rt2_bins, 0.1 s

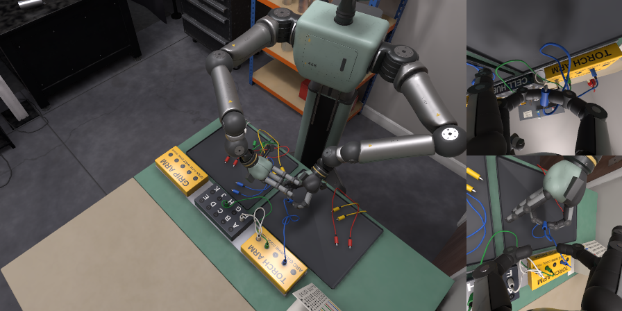R 610 43 195, -17 60 -78, 17 80 57, 35, tips 0 -27 129, 23 102 129, 0 26 131, -23 102 129. L 596 107 102, 70 -30 -66, 59 76 28, 6, tips 0 14 127, 23 -87 141, 0 -10 130, -23 -89 140. Base. Camera 1237 267 1271, -50 -32 -81, -52 85 -1

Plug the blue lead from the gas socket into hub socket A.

0 130 130 129 116 147 100 183 128 128 128 128 128 128 128 128 128 128 128 128 131 127 133 144 113 133 255 128 128 128 128 128 128 128 128 128 128 128 128 128 128 128
